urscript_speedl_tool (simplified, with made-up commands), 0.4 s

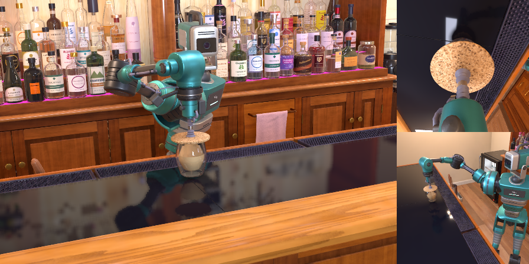R -31 362 1306, 0 100 -1, -67 0 75, 40. Camera 466, -1 26 97, 100 3 0

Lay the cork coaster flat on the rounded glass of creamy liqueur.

speedl(in_tool([-0.015, 0.024, -0.088, 0.42, 0.27, 0.00]), a=5)
rq_move(0)
